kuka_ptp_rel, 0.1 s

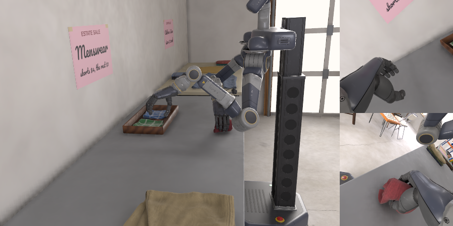R joints 4 49 -87 100 60 -63 -18, 232 152 785, 0 0 -100, -31 95 0, 32, tips 15 24 124, 20 70 125, 4 72 125, -12 67 122, -28 69 109. L joints 70 46 -45 103 38 -79 5, 522 422 953, 26 4 -97, -95 -16 -26, 51, tips 15 -14 124, 21 -80 126, 4 -79 125, -13 -80 122, -27 -82 110. Torso joints 514. Base. Camera 228 1703 1357, 18 -94 -30, -98 -17 -5

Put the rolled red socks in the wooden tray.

R: PTP_REL {A1 -0.15, A2 0.77, A3 0.88, A4 0.70, A5 0.67, A6 -0.96, A7 0.52}
R: GRIP(31.6)
L: GRIP(50.4)
